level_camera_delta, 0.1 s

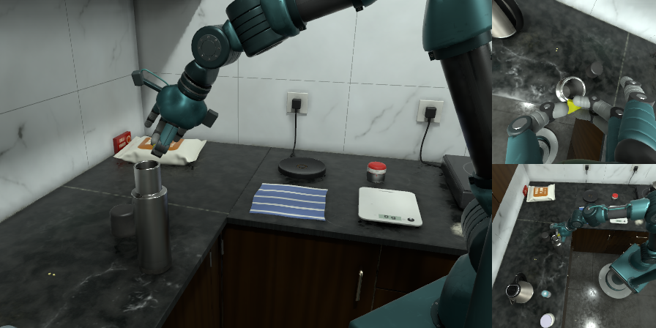R -180 275 799, -53 83 18, 0 -22 98, 7, tips 0 -18 128, 35 78 145, 12 6 132, -12 8 131, -35 77 145. Camera 571, 0 36 93, 100 -1 0

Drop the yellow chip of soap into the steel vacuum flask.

R491503503500500500493t500506497i500501500m500494497r500496498l500500500
